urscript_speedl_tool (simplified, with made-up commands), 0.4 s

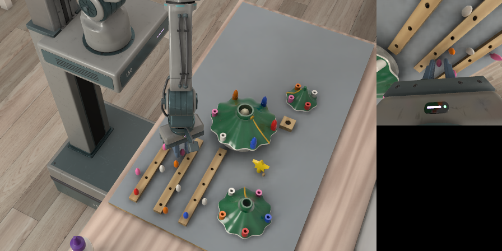R -15 1117 714, 0 100 0, -90 0 -43, 23. Base. Camera 1155, 0 81 58, 100 0 0

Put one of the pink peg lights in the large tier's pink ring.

speedl(in_tool([0.000, 0.000, 0.001, 0.00, 0.00, 0.00]), a=5)
rq_move(235)
set_base([0.000, 0.000, 0.000])
